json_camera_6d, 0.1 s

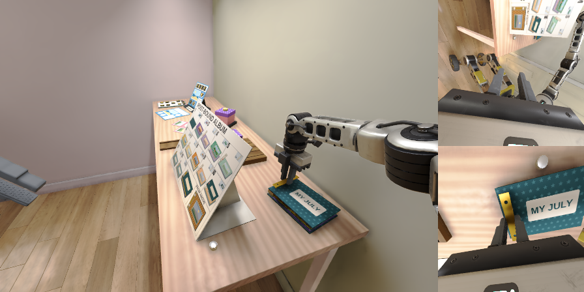R 238 114 641, 0 87 49, 48 43 -76, 17. L -308 72 296, 74 57 36, 68 -66 -33, 30. Base. Camera 1276, 0 -87 -49
{"right": {"position": [0.238, 0.114, 0.641], "rotation": [0.877, -0.239, 0.416, 0.480, 0.431, -0.764], "gripper": 0.017}, "left": {"position": [-0.308, 0.072, 0.296], "rotation": [-0.049, -0.488, 0.871, 0.676, -0.658, -0.331], "gripper": 0.030}, "base": [0.000, 0.000, 0.000]}

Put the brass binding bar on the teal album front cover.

{"right": {"position": [0.236, 0.114, 0.646], "rotation": [0.878, -0.245, 0.412, 0.479, 0.434, -0.763], "gripper": 0.013}, "left": {"position": [-0.307, 0.072, 0.296], "rotation": [-0.049, -0.489, 0.871, 0.676, -0.658, -0.331], "gripper": 0.030}, "base": [0.000, 0.000, 0.000]}
